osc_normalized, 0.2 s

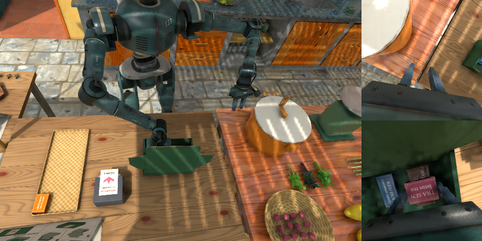R 522 -112 57, 20 -7 -98, -31 -95 0, 73. L 458 341 210, 25 0 -97, 0 -100 0, 36. Base. Camera 934 -288 1023, -49 31 -81, 38 92 12

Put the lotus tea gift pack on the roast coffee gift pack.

[0.003, -0.002, -0.004, 0.000, 0.000, 0.000, -0.58, 0.000, 0.000, 0.000, 0.000, 0.000, 0.000, 0.34, 0.000, 0.000, 0.000]
